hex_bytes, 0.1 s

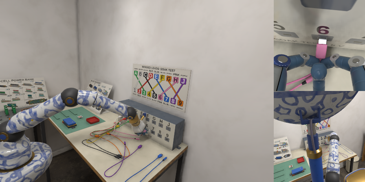R 72 527 890, 37 80 47, 43 30 -85, 9, tips 0 -9 132, 5 7 132, 18 -11 95. Base. Camera 561, 1 24 97, 100 -6 0

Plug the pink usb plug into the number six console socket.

8147F57E87F77F3800F648008008008008008008008008007FC800800
